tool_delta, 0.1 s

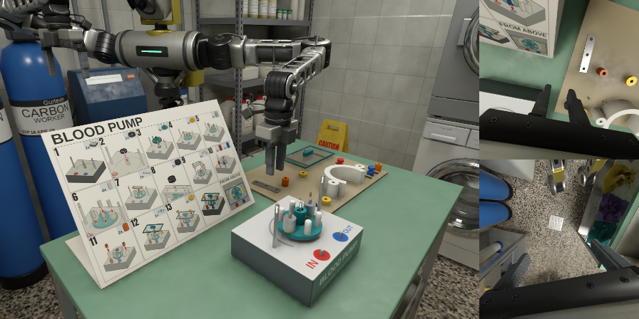R -505 126 918, 0 100 0, 96 0 -29, 110. L 95 326 697, 0 100 -1, 70 1 72, 30. Base. Camera 440, 0 40 92, 100 -1 0

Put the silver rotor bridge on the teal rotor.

R500500500 L536529517500501494500
